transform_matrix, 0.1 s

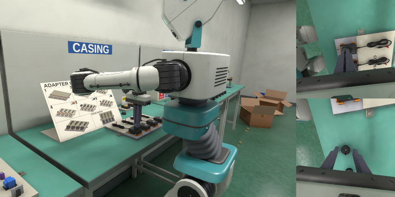R 292 -352 826, -1 0 -100, 96 -29 0, 51. L 311 51 864, 0 0 -100, 100 0 0, 3. Base. Camera -264 782 1227, 56 -80 -23, -81 -58 5
right matrix: 0.293 0.956 -0.006 0.292 0.956 -0.293 -0.003 -0.352 -0.004 -0.005 -1.000 0.826; gripper: 0.051
left matrix: -0.005 1.000 0.001 0.311 1.000 0.005 -0.005 0.051 -0.005 0.001 -1.000 0.864; gripper: 0.003
base: 0.000 0.000 0.000

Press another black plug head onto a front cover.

right matrix: 0.292 0.956 -0.004 0.292 0.956 -0.292 -0.002 -0.352 -0.003 -0.003 -1.000 0.825
left matrix: -0.005 1.000 0.000 0.311 1.000 0.005 -0.004 0.051 -0.004 0.000 -1.000 0.854; gripper: 0.000
